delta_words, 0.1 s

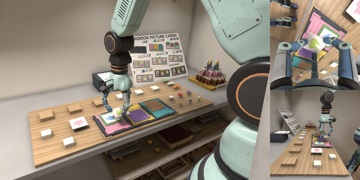R -49 374 601, 0 100 0, -50 0 87, 52, tips 0 -31 145, 32 17 146, -32 16 146. Base. Camera 460, 1 44 90, 100 -2 0

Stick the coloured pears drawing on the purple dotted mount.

R right 42 down 2 away 29 tipaway 0 close 15t500504499i489496497m510496497 B500500500
